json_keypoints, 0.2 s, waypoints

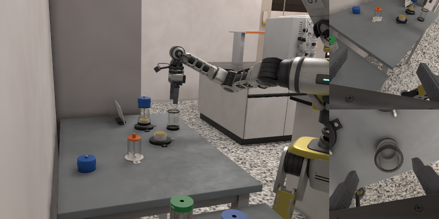R 66 -650 147, 3 -3 -100, -71 -71 0, 85. L 405 67 278, -4 -92 -38, -100 7 -7, 110. Camera 1203 148 452, -78 -58 -25, -60 80 2
{"right": {"points": [61.9, -646.3, 266.8, 103.0, -612.8, 147.0, 28.6, -686.9, 146.8]}, "left": {"points": [409.9, 177.5, 324.1, 340.6, 71.2, 273.9, 470.0, 62.2, 282.7]}}

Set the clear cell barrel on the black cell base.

{"right": {"points": [59.3, -651.7, 258.4, 96.8, -616.2, 138.0, 21.6, -689.4, 138.7]}, "left": {"points": [409.9, 177.7, 324.1, 340.7, 71.4, 273.8, 470.1, 62.5, 282.7]}}
